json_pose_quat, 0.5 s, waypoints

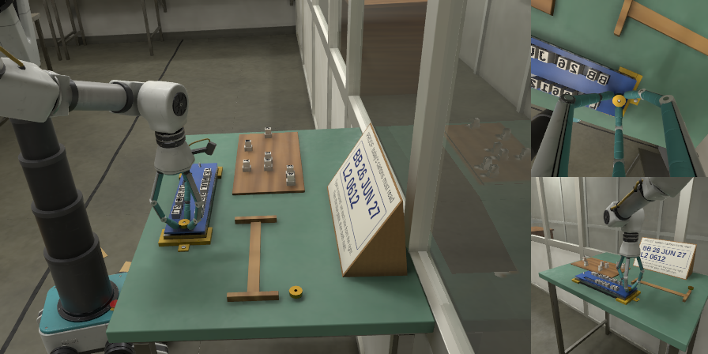R 361 -380 43, 0 0 -100, -35 -94 0, 24, tips 0 -19 199, 15 8 199, -17 8 199. Base. Camera 382 -1311 680, 16 85 -50, 98 -21 -5
{"arm": {"position": [0.361, -0.380, 0.043], "rotation": [0.000, 0.985, -0.175, -0.001], "gripper": 0.024, "thumb": [0.000, -0.019, 0.199], "index": [0.015, 0.008, 0.199], "middle": [-0.017, 0.008, 0.199]}, "base": [0.000, 0.000, 0.000]}

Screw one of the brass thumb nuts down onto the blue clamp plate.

{"arm": {"position": [0.360, -0.380, 0.044], "rotation": [0.002, 0.997, -0.082, 0.001], "gripper": 0.026, "index": [0.016, 0.009, 0.199]}}
